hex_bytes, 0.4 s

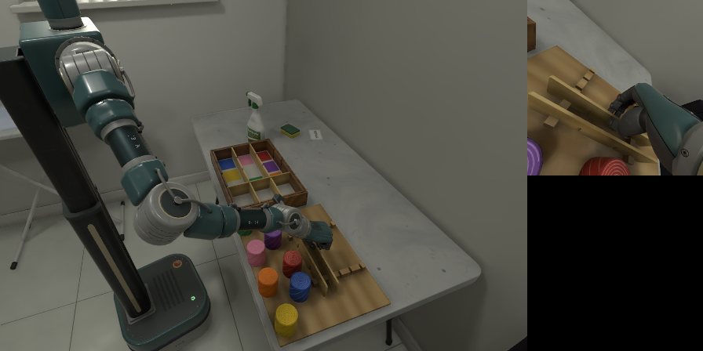R 163 747 567, 9 100 3, 94 -9 33, 1, tips 15 39 124, 24 55 125, 6 54 125, -10 40 63, -21 39 56. Base. Camera 815, 0 63 78, 100 0 0

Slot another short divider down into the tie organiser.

7FA83D5F0800800800FFF8008008008008008008008008008027FF7E07F88037E3800800800
